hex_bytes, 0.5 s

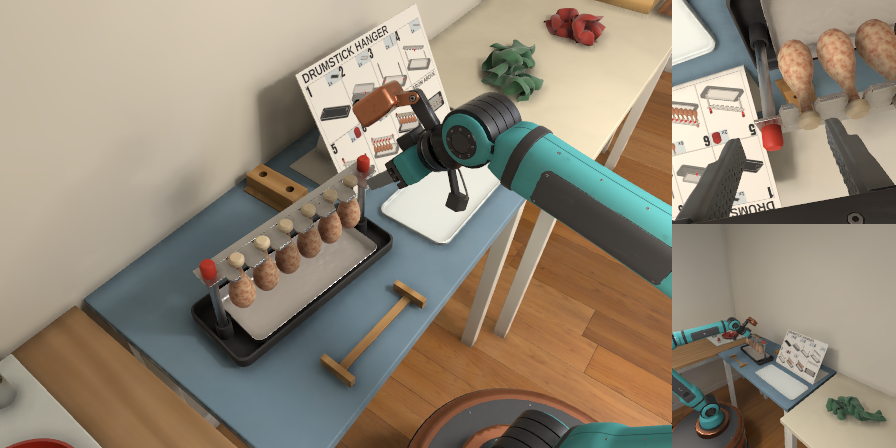R 89 606 691, -47 75 47, -71 0 -71, 64. Camera 838, 0 73 69, 100 0 0

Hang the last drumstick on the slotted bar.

8A77A67817F47B6801000
